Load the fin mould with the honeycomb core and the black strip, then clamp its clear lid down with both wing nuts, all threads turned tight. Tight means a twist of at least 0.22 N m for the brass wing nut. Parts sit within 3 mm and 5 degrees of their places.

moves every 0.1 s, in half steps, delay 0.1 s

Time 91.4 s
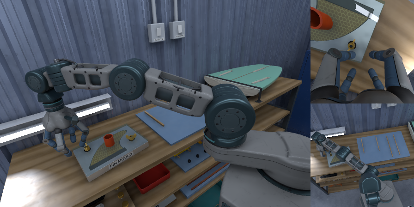C526 R412596374500600500403500476058t500463657i539500657m500539657r461500657e482531359

R549500470
R540500474t500497501e537458500
R538500498t500497501
R525498512t500498500
Rt500499500
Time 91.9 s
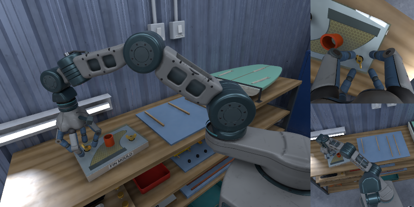C526 R424596372500600500403500476060t500461658i539500657m500539657r461500657e494515361

R501500498
hold
Rt500504500i497500500m500498500r503500500
R499502502t500512500i488500500m500489500r511500500
R499504502t500512500
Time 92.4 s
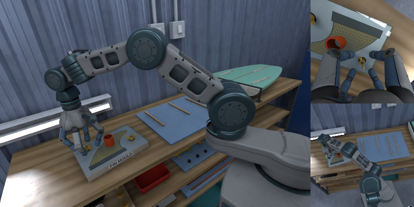C526 R425596372500600500403500476060t500461658i539500657m500539657r461500657e495514362

R500502500500512500500t500512500i488500500m500489500r511500500
R500500500500530500500t500505500i490500500m500489500r511500500
R500500500500564500500t500505500i495500500m500496500r504500500
R500500500500596500500t500505500i495500500m500496500r504500500
R501500498500614500500t500503499i498500499m500498499r501500499
